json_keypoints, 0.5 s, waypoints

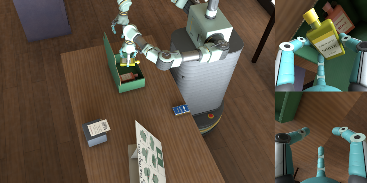R 544 -249 148, 17 9 -98, 5 -100 -8, 61, tips 0 -38 147, 33 19 147, -33 19 147. L 560 -5 136, 8 0 -100, 27 96 3, 60, tips 0 52 147, 27 -16 145, -27 -16 145. Base. Camera 906 1322 1586, -18 -58 -80, -96 29 1
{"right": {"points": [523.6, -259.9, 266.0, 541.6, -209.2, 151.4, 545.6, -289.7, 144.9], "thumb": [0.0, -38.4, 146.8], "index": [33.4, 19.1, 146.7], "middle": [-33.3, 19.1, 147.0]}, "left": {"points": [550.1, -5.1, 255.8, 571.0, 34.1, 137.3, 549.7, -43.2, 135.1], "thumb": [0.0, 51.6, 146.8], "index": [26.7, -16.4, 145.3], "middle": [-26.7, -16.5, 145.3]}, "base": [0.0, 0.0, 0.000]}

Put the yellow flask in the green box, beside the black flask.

{"right": {"points": [523.5, -260.0, 266.0, 541.5, -209.3, 151.4, 545.6, -290.1, 144.9], "thumb": [0.0, -38.5, 146.8], "index": [33.7, 18.8, 146.1], "middle": [-33.3, 19.3, 146.8]}, "left": {"points": [564.8, -60.2, 255.1, 577.0, -26.6, 136.0, 579.1, -92.0, 135.7], "thumb": [0.0, 28.0, 142.8], "index": [22.4, -1.7, 141.5], "middle": [-22.2, -1.6, 141.3]}, "base": [0.1, 0.0, 0.000]}
